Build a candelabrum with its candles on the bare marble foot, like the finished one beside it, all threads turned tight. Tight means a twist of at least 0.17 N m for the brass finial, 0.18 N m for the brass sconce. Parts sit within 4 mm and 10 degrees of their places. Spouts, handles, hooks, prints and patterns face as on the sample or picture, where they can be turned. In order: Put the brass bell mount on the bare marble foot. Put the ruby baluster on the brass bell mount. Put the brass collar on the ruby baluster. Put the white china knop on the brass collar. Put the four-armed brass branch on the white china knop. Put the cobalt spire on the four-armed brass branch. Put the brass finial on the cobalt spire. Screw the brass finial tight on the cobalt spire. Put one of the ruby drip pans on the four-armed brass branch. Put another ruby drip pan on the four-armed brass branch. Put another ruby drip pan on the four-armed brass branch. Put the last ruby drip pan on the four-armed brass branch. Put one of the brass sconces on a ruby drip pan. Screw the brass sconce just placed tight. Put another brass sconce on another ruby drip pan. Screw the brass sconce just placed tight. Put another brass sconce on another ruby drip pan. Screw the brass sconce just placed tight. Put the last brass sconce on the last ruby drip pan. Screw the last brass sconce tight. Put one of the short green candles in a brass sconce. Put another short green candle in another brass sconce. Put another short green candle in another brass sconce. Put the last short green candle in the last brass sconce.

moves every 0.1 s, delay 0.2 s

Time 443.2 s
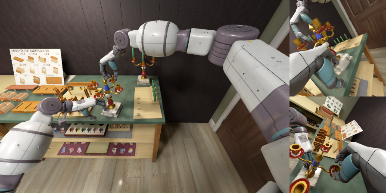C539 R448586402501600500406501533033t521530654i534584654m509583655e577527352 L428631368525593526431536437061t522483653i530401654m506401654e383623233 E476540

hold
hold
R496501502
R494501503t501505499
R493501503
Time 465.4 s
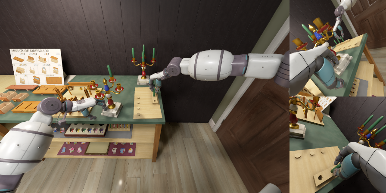C539 R520620414498600502432497574011t522542654i534574655m509575654e629538330 L429631368526593526431536437061t522483653i530401654m506401654e383623233 E476540

Rt500502499i500499500m500499500
Rt500508497i499498498m500498498
Rt501514495i499496498m500495497 Lm501509501
Rt501517494i499493497m499493496
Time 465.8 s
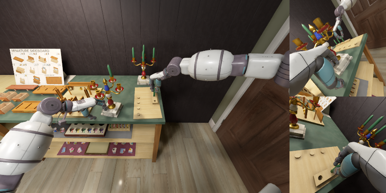C539 R520620414498600502432497574006t522544654i534569655m509571655e629538330 L429631368526593526431536437061t522483653i530401654m506401654e383623233 E476540

Rt501515495
hold
Rt501508498i498496499m500497499
hold
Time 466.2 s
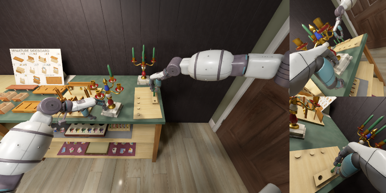C539 R520620414498600502432497574000t522549652i534570654m508570653e629538330 L429631368526593526431536437061t522483653i530401654m506401655e383623233 E476540

hold
Ri499494498 Lm500509500
hold
R499496501
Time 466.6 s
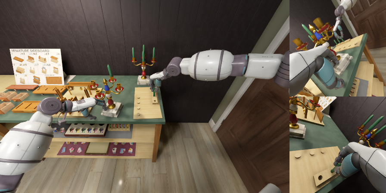C539 R520620414498600502432497574001t522550652i534571655m508570654e629538330 L428631368526593526431536437061t522483653i530401654m506401655e383623233 E476540

R499487501
R499473502
R499460502e504485496
R498449501t501509497i498494498m500496499
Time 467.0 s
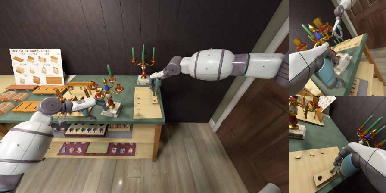C539 R520618414498600502432497574000t522549653i534570655m508570654e629537329 L429631367526593526431536437061t522483653i530401654m506401654e383623233 E476540

R496444500t501508497
R490445498
R480447496t501510497m500496498e492482504 Lm501509501
R469453492t501509497e486479508
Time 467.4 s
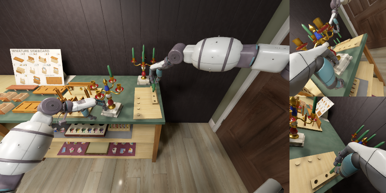C539 R519599414498600502433497574000t522549652i534570655m508570654e631532328 L429631368526593526431536437061t522483653i530401654m505401654e383623233 E476540

R460458490t501508497e478478513
R455465488e474480515
R451466489e469480517
R450470489e466479517
